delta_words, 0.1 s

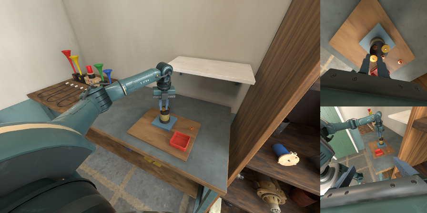R 385 179 82, -67 43 60, 64 -7 76, 110. L 18 392 525, 0 100 0, 99 0 10, 20. Base. Head 34 36. Camera 535, 0 59 81, 100 0 0

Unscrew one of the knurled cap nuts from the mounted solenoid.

R right 0 L up 2 tipaway 1 ccw 29 close 20
